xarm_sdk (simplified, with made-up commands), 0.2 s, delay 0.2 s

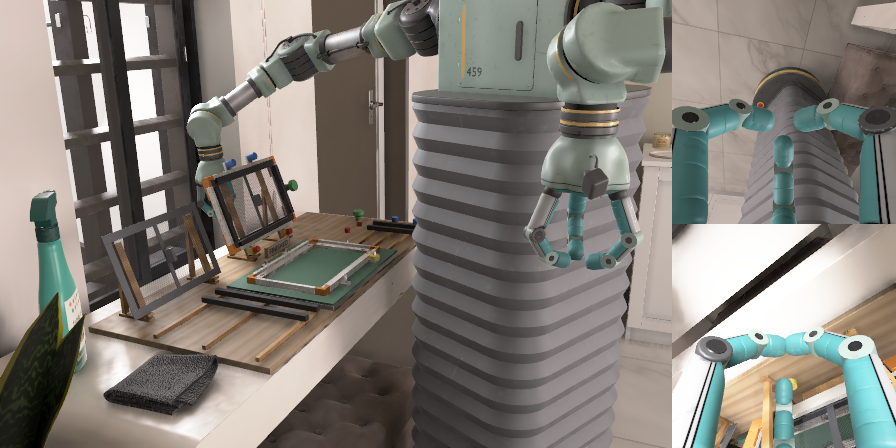R 313 -674 81, -8 4 -100, -79 61 8, 28, tips 0 -6 138, 7 5 138, -44 26 142. L 366 346 247, 0 0 -100, 93 -37 0, 19, tips 0 18 133, 15 -9 133, -15 -9 132. Base. Camera 989 731 504, -57 -77 -28, -80 60 -3
right.set_servo_cartesian([313.1, -673.9, 81.1, 175.1, -0.8, -127.5])
right.set_gripper_position(165)
right.move_thumb(0.0, -5.6, 137.8)
right.move_index(7.4, 4.5, 138.2)
right.move_middle(-44.2, 25.5, 142.4)
left.set_servo_cartesian([365.5, 346.3, 247.3, 179.9, 0.1, 68.2])
left.set_gripper_position(116)
left.move_thumb(0.0, 17.8, 132.7)
left.move_index(15.2, -8.9, 132.7)
left.move_middle(-15.1, -9.3, 132.4)
base.move(0.0, 0.0, 0.0)

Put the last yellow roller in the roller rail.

right.set_servo_cartesian([307.7, -658.0, 55.7, 170.7, -1.8, -126.7])
right.set_gripper_position(172)
right.move_thumb(0.0, -6.9, 142.5)
right.move_index(3.8, 2.2, 138.9)
right.move_middle(-48.9, 27.6, 144.0)
left.set_servo_cartesian([365.3, 346.2, 247.3, 179.9, 0.1, 68.2])
left.set_gripper_position(117)
left.move_thumb(0.0, 18.6, 132.7)
left.move_index(15.1, -9.2, 132.6)
left.move_middle(-14.7, -9.5, 132.4)
